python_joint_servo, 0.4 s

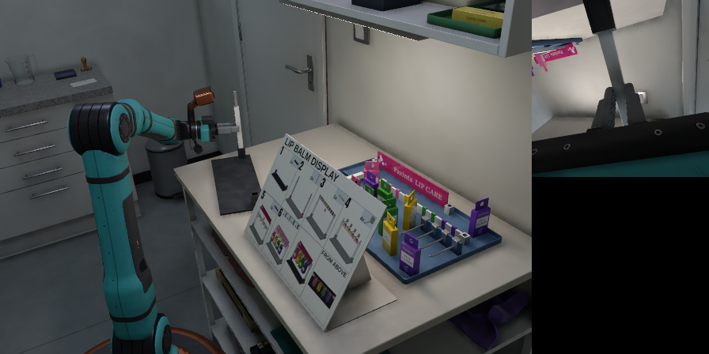R joints -52 3 116 -93 76 120, 625 363 126, 91 -42 -9, 42 91 0, 15. Base. Camera -135 -1032 809, 46 74 -49, 82 -56 -8
arm.servo_j([-0.899, 0.060, 2.029, -1.616, 1.320, 2.086])
arm.gripper.move(0.015)
base.move(0.000, 0.000, 0.000)

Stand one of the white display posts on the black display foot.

arm.servo_j([-0.900, 0.070, 2.040, -1.621, 1.322, 2.104])
arm.gripper.move(0.000)
